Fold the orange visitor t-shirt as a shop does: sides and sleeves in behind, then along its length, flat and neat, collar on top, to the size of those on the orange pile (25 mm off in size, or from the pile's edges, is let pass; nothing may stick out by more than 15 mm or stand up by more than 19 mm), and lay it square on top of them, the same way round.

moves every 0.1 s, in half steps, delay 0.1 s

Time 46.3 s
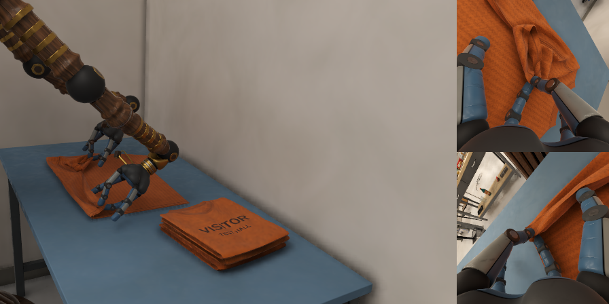C517 R405662601431558456549582531000t500492680i616500677m500511678r385500677e399555571 L361661721448579467433439457000t500507680i615500677m501490679r385500677e313561697

hold
hold
hold
hold
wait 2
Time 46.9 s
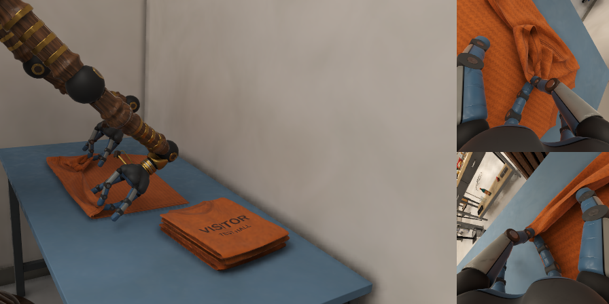C517 R405662600431558456549582531000t500492680i616500677m500511678r385500677e399556570 L361660721448579467433439457000t500507680i615500677m501490679r385500677e313561697

Rt500531477m500461468r499500500 Lt500468476m499541466r499500500
R498496499501500503500t500518485i508500496m500474479r492500496 L496496500t500481485i508500496m499528478r492500496
R498494499t500493497i520500489m500501495r480500489 L497496501497500501500t500506495i520500489m499499493r483500491
R498494499500500500500t500478501i522500487m500521501r478500486 Lt500525499i519500489m499478500r478500486
Rt500475501i519500487m500526503r481500487 Lt500526501i520500487m499473502r480500486
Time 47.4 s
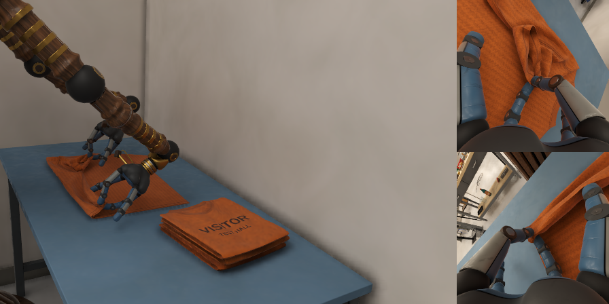C517 R405661601430557456548582531004t500488677i629500670m500511675r371500670e399555571 L361660721448578466434438458001t500511677i629500670m501490675r373500671e314561698

R498496499t500480501i513500490r487500490 L498496499t500521502i514500489r485500489
R498494499t500492500m500511502 Lt500507501m500490502
R500496500t500498500m500511503r496500497 L500496500t500501500m500498501
Rm500510503
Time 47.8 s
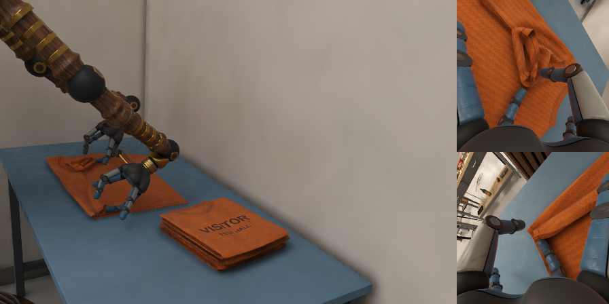C517 R405661601431557456548582531045t500464679i646500658m500529677r355500659e399555570 L361660721448578466434438458051t500535679i645500658m500465679r354500658e315560698

R500498500m500511503 L500496500
R500498500t500501500m500511503 L500496500
R500496500m500512503 L500494500
R502494501501500498500m500512503 L502494501501500498500
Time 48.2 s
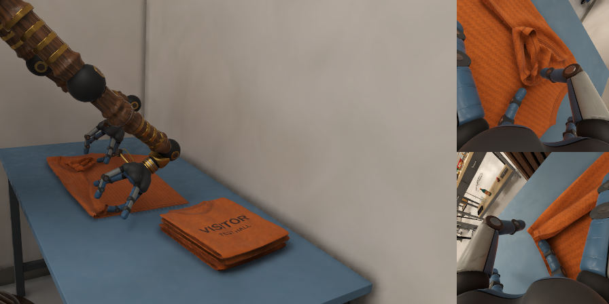C517 R406660601431557456548582531047t500465679i646500658m500531678r354500658e400555571 L362660722448578466434438458050t500535679i646500657m500465679r354500658e316559698

R506494502501500496500 L505492504503500497500
R509492505504500495500m500510503 L509490505505500493500
R512488509505500491500 L511488506505500491500
R512484507506500489500m499505502 L510484508505500491500
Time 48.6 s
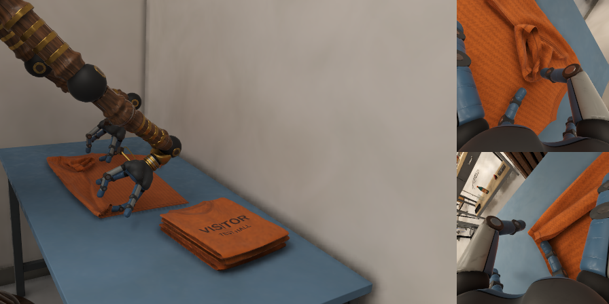C517 R409659603434562458552579534057t500465679i646500658m500541681r354500658e401554567 L364658723451582469431442456050t500535679i646500657m500465679r354500658e313561698

R512482507509500488500m499501500 L512482509506500489500
R512478509509500486500m500494499e515490461 L512480507507500488500
R514472508510500485500m500492498e515488454 L514474509509500486500
R514466508512502481500e512490447 L514470509509500486500
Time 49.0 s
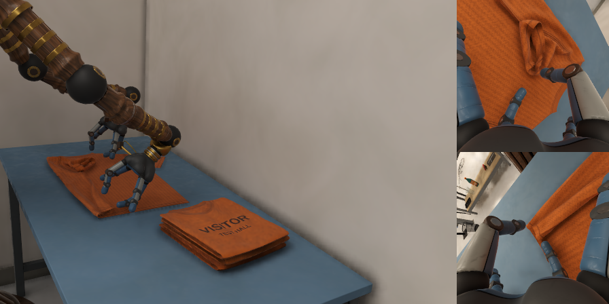C517 R412655605440570461559571538055t500465679i646500658m500540681r354500658e404553559 L368655725458587473427450454050t500535679i646500657m500465679r354500658e309564697

R514462509514502480500e508492441 L514466509510500485500
R514460509514500480500e506492445 L514464509510500485500
R514458508514500480500 L512462509510500485500
R514456509514500480500 L512458509510500485500
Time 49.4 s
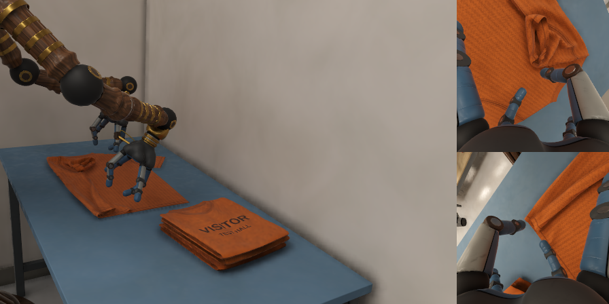C517 R416647608452583470569556545051t500465679i646500658m500536679r354500658e405552544 L372647728469593480422463450050t500535679i646500657m500465679r354500658e302569694

R514456509514500480500 L509460505508500486500
R512454509514502480500 L509458505508500486500
R514452509512502479500 L508456507510500485500
R514452509512500479500e505484465 L506452507510500485500
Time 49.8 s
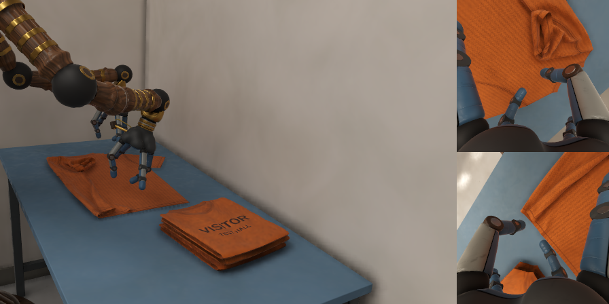C517 R420638610467592480578539550051t500465679i646500658m500536679r354500658e405550531 L375638730480597487418476448050t500535679i646500657m500465679r354500658e296573691

R510454508513500482500 L505454504509500486500
R505472504508500490500 L503472503
R502490501 L498492499501500498500
hold
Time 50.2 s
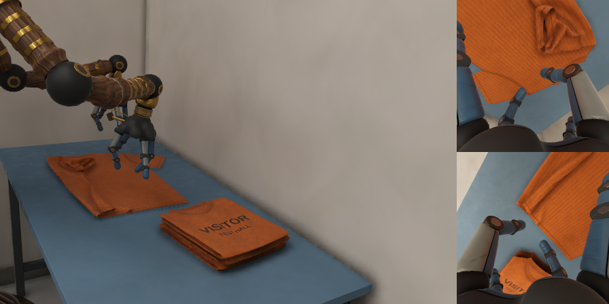C517 R423630612478597486581526552051t500465679i646500658m500536679r354500658e404548524 L376630731488599493417486447050t500535679i646500657m500465679r354500658e293575688

R497500501500500500500
hold
R496498499500498500500t500503500m500496500 L496498499500502500500t500497500m500503500
R493500497500492500500t500506500m500494500 L493500497500508500500t500495500m500506500
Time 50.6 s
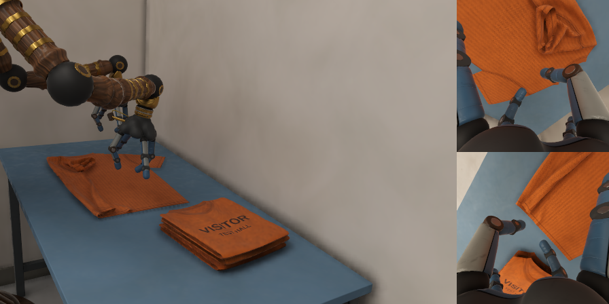C517 R423631612477596486581526552050t500465679i646500658m500535679r354500658e404548524 L376630731488599492417486447050t500535679i646500657m500465679r354500658e292575688

R491504496503486499500m500494500 L489504494501514498500t500495500
R489508496504482500500t500503499m500495498 L486506491499518497500t500495500m500506500
R487508495504478500500t500511495i497500502m500483492r503500502 L485506490499522497500t500495500m500506500
R485510494505476498500t500504499i499500500m500494498r501500500 L485508490499524497500t500496498i499500501m500507497
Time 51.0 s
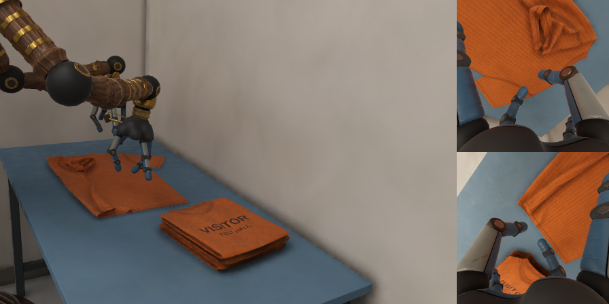C517 R421632611480597486573525564031t500474677i645500659m500525677r355500659e404547522 L374632729489599494410487459035t500527679i646500657m500473679r354500658e290577686

R485510494505474498500t500508496i497500502m500489495r503500503 L483508487499526497500t500488494i495500504m500518491r503500503
R483510494504472500500t500495503i503500498m500507504r497500498 L482508487499528497500t500499500i501500500m500501500r500500499
R483510494505470498500e508488495 L482508487501528498500m500495503r499500499
R483512494505470498500 L479508488501530498500
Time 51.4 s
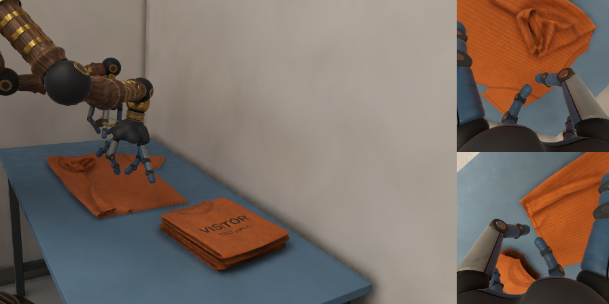C517 R419635610483598486560521577026t500476677i646500658m500522676r355500658e404547521 L371634727489599495403489477021t500522677i645500658m500481676r356500659e287578684

R482512491505468498500 L478510485499532497500
R480512490507466498500 L479510483500532496500
R481512493507466498500 L478510485500534496500
R481514493505466498500 L478510485499534497500
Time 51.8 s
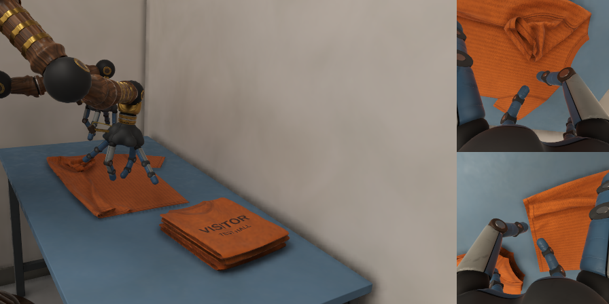C517 R415638608489599487535516592034t500473679i646500658m500527679r355500658e405544517 L366636723492600498401492506030t500524678i646500657m500475679r354500657e280582677

R479514492506466500500 L478510485499534497500
R479514492506466500500 L477510487499534497500
R482514491507466498500 L478512485499534497500
R482512491507466498500 L478510485500534496500
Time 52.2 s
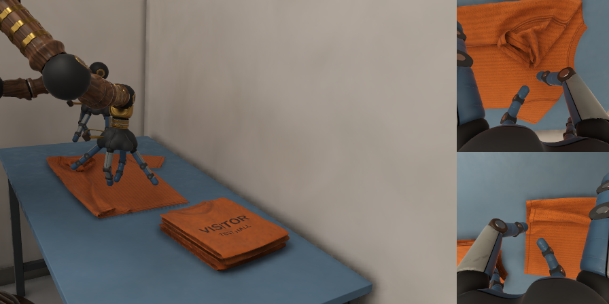C517 R411642606493599489512512599034t500473679i646500658m500527679r355500658e406542515 L362638720493600499405494529030t500524678i646500657m500475679r354500657e277583673

R479512492507466498500e511482493 L479510483500534496500
R479512492505466498500 L478510485501532498500
R482512491505468498500 L479510488501532498500
R483512494506470500500 L480510486500530496500
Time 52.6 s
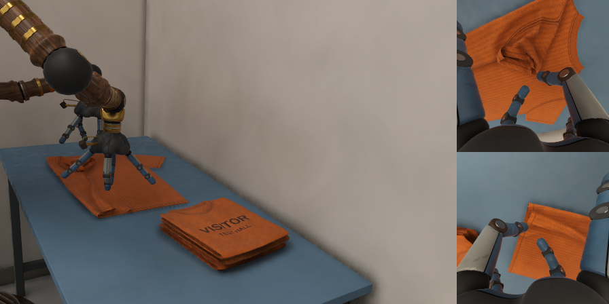C517 R408645605497600492485507599034t500473679i646500658m500527679r355500658e408539512 L358641717495600500415496553030t500524678i646500657m500475679r354500657e272585666

R485512494506470500500 L479510488499528497500
R483510494505472498500 L481508488499528497500
R483510494505474498500 L483508489499526497500
R486510492504476500500 L483508489501524498500
